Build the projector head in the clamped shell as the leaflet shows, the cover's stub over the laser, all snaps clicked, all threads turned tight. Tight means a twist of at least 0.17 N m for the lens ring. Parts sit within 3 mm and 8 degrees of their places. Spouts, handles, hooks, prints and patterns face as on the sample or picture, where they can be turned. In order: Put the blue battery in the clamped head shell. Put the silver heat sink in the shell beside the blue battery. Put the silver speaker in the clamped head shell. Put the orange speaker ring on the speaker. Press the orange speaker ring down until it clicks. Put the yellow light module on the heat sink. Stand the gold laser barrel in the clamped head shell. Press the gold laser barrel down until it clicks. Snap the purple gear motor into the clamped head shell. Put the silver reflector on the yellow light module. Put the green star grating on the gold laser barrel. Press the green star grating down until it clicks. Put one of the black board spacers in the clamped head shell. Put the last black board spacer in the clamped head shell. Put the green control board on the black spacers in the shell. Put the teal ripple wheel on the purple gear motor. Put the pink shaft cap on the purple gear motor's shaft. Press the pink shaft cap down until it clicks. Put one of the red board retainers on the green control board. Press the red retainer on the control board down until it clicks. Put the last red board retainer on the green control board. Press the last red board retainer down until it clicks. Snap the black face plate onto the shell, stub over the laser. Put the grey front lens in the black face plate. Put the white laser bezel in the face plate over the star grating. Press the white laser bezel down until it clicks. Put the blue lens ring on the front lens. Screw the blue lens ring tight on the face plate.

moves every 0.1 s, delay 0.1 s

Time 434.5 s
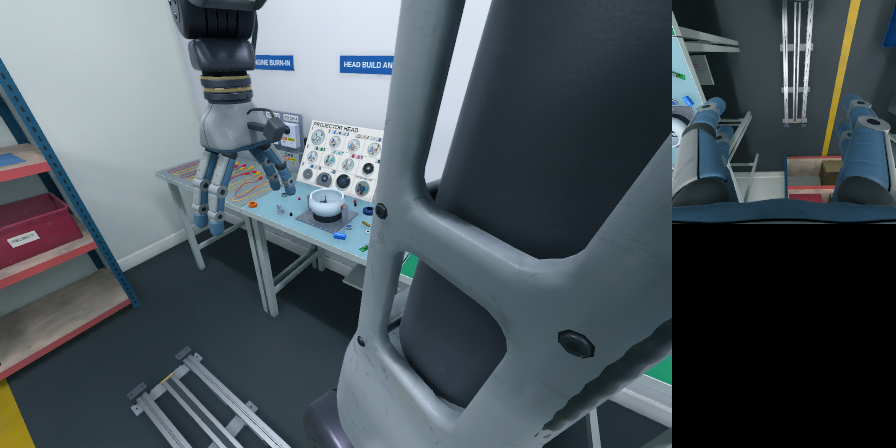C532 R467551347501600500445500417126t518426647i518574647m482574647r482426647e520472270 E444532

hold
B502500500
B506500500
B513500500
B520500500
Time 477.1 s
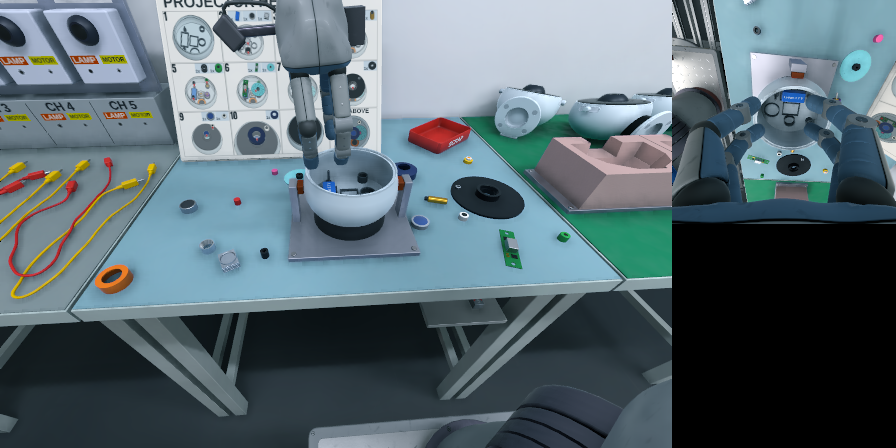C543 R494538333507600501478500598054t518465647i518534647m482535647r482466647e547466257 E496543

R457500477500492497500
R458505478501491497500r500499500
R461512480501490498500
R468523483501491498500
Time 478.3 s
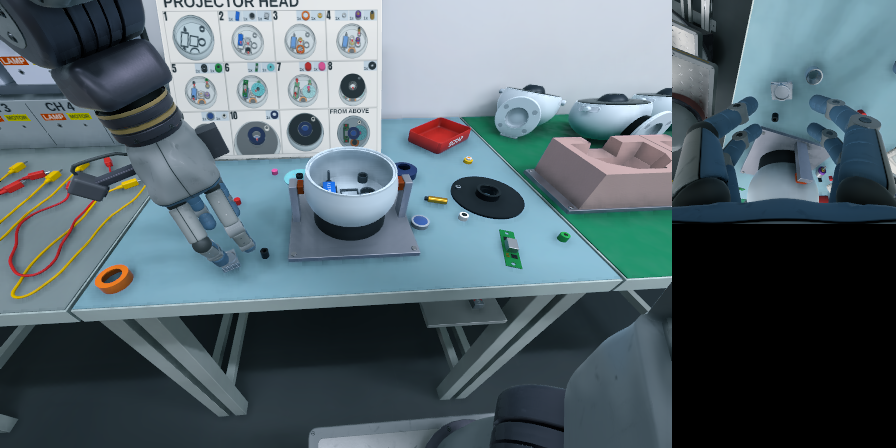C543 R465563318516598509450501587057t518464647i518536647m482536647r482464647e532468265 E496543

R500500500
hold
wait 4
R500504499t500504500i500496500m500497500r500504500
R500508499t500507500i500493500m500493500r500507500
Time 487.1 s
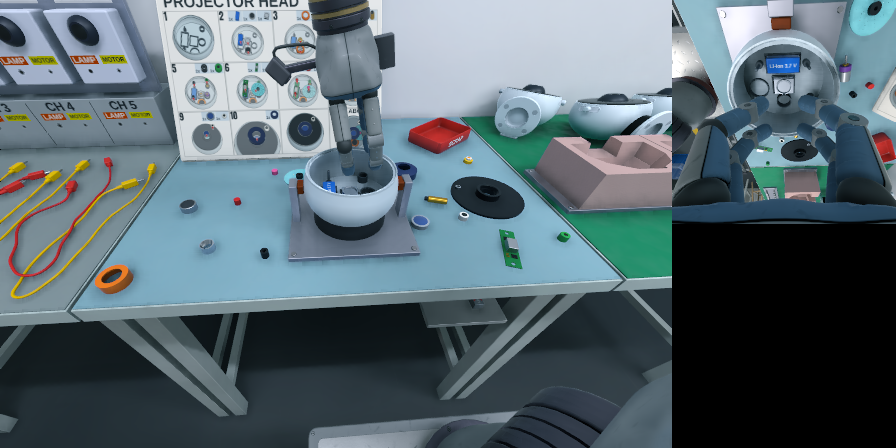C543 R511546341518598501494500600032t518476647i518524647m482523646r482477646e547466259 E496543

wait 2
R496497500500503500500t500497500i500503500m500504500r500496500
R489493500500506500500t500493500i500507500m500507500r500493500
R478490501500510499500t500490500i500510500m500510500r500490500
R469489501500514498500t500491500i500509500m500509500r500491500
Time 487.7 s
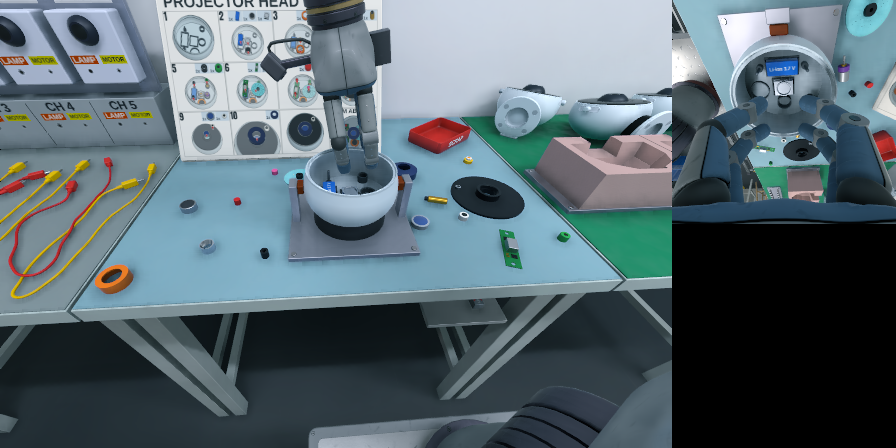C543 R509544341518598500498500600037t518473647i518526647m482526646r482473647e546466260 E496543

R466493502499515498500i500506500
R466498502499515499500
R466504501499520498500
R464508501499526497500
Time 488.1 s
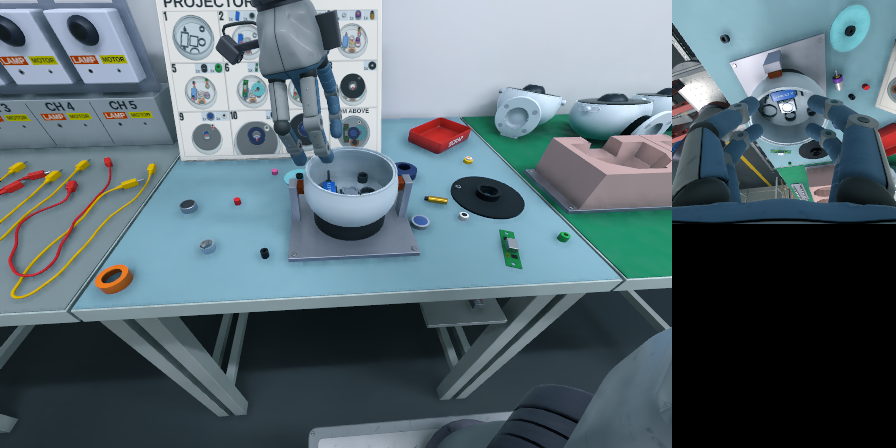C543 R494541341521598496520500598054t518465647i518535647m482535646r482465647e539467268 E496543

R458514501499528498500
R452518502499527498500
R449520503498527498500
R448520503498527498500
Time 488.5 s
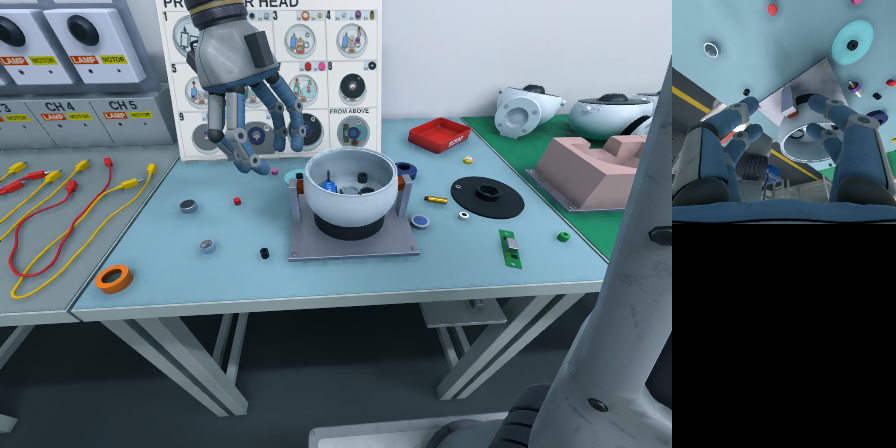C543 R476547341521597486556500583054t518465647i518535647m482535646r482465647e526471280 E496543

R449520503498527498500
R449520503497526499500
R452519504497525499500
R456518504498523499500
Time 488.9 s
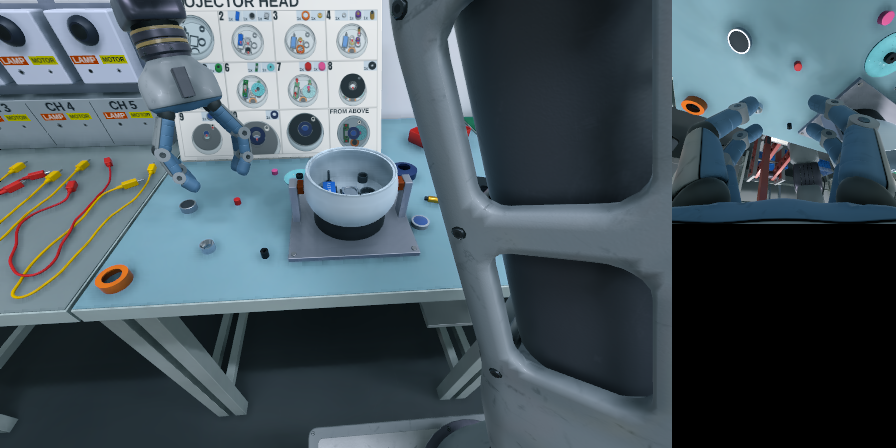C543 R451557342516595474587499550054t518465647i518535647m482535646r482465647e507483295 E496543

R466514503499518500500
R477509502499512501500
R488504501499507501500
R495502501
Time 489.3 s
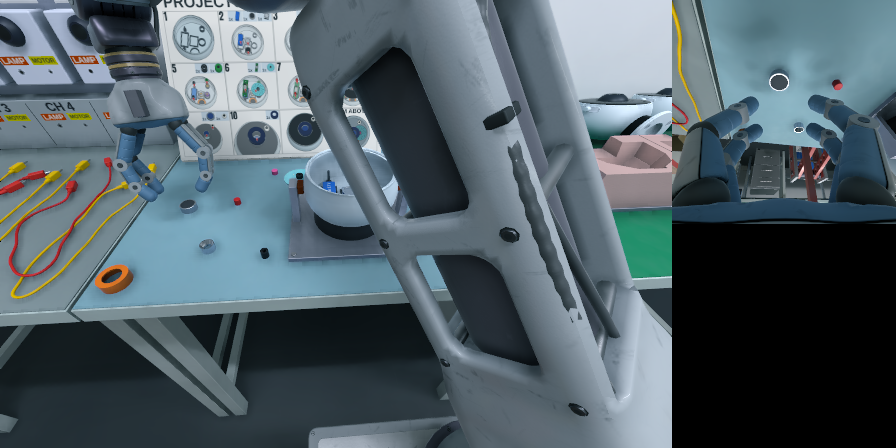C543 R438562343510594469596499528054t518465647i518535647m482535646r482465647e501489299 E496543

hold
hold
hold
hold
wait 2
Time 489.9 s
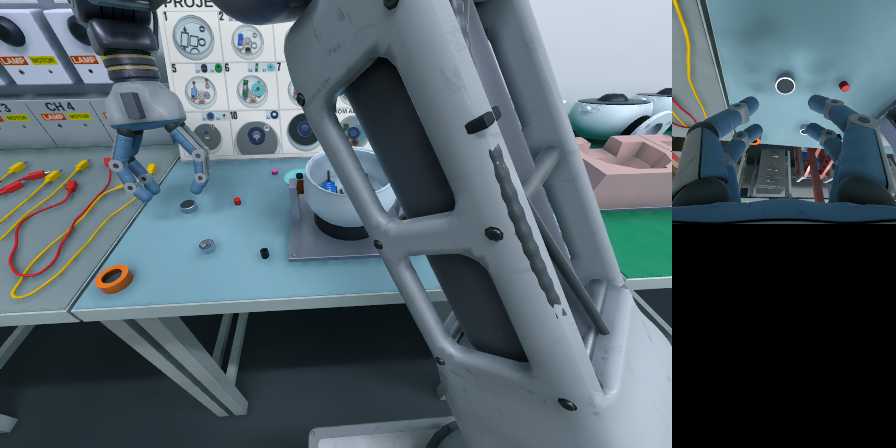C543 R437562343509594468596500527054t518465647i518535647m482535646r482465647e501489299 E496543

hold
R500504500t500503500i500496500m500497500r500503500
R501508499t500505500i500495500m500496500r500505500
R502513499t500505500i500495500m500496500
R502515500t500505500i500495500m500496500r500505500
R501516500t500501500i500498500m500499500r500502500
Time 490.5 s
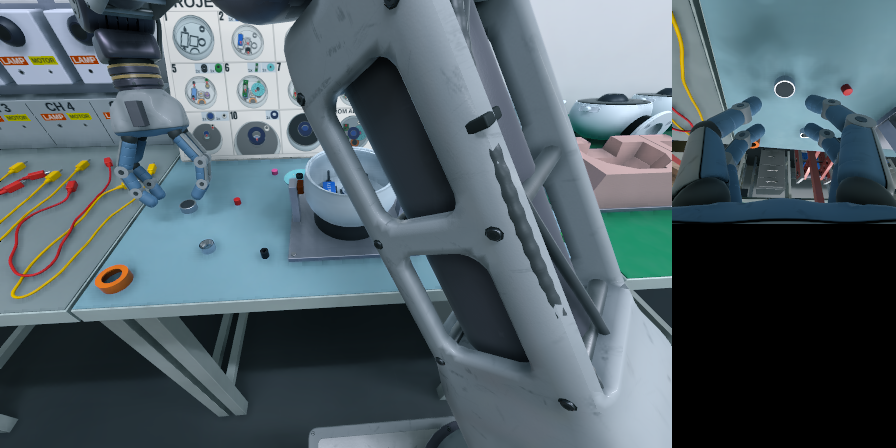C543 R437565343509594468596500527046t518469647i518531647m482532646r482468647e501489299 E496543

R500513500t500505499i500492498m500492499r500508498
R500509500t500501500i500499500m500499500r500501500
R500504500t500502500i500497500m500498500r500503500
Rt500499501i500502501m500501501r500498501
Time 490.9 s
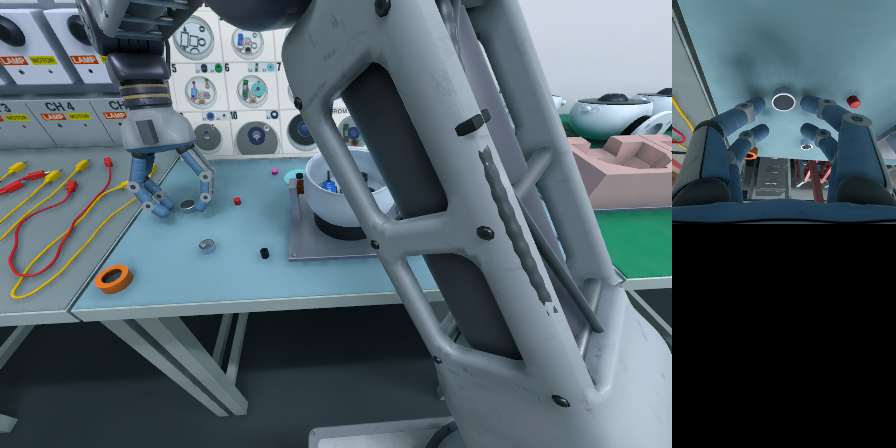C543 R438571343509594468596500527037t518473646i518526646m482527646r482473646e500490300 E496543

hold
Ri500502500
R500500500
Rt500510499i500495500m500507500r500493500
Rt500510500m500509501r500491501
Rm500509501r500491501
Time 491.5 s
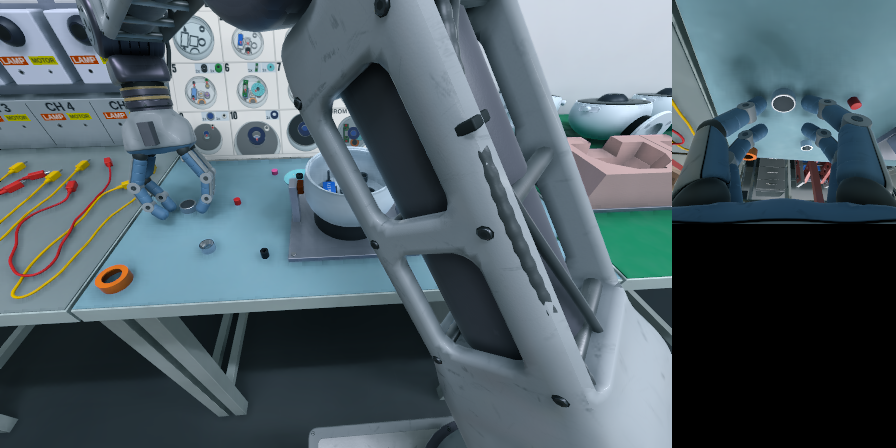C543 R438571343509594468596500527030t518479647i518524647m482533647r482468647e500489300 E496543

Rt500503500i500494500m500509500r500491500
Ri500494500m500507500r500492500
Rt500502499m500507499r500493499
Rt500503498i500494499m500506499r500494499
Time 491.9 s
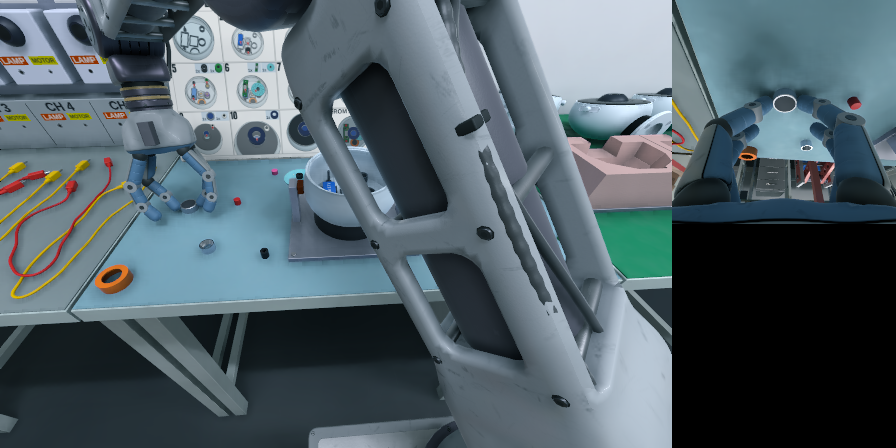C543 R438571343509594468596500527025t518481647i518522647m482541647r482459647e500489300 E496543

Rt500505498i500492498
Rt500506498i500491498
Rt500507499i500491497
Ri500491497
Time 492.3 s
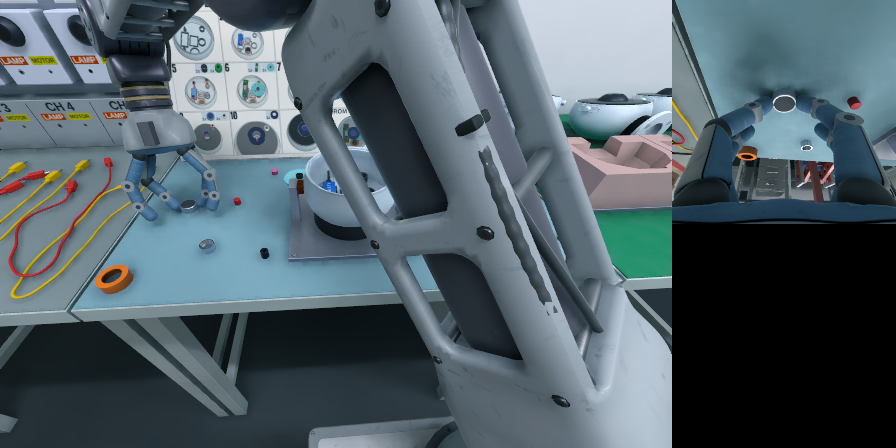C543 R438571343509594468596500527023t518481647i518521647m482546646r482454646e500489300 E496543

hold
hold
R500494500
R501487500
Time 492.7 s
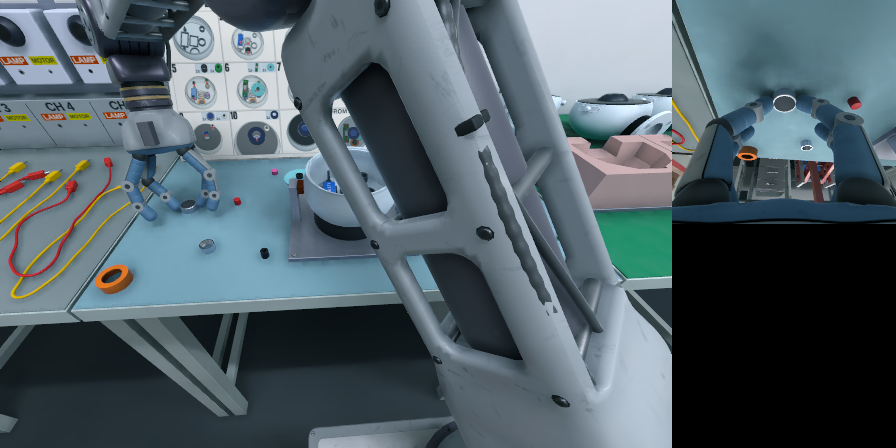C543 R438571343509594468596500527023t518482647i518521647m482546646r482454646e500489300 E496543

R509480498
R519476497
R530471495500501499500
R539469494
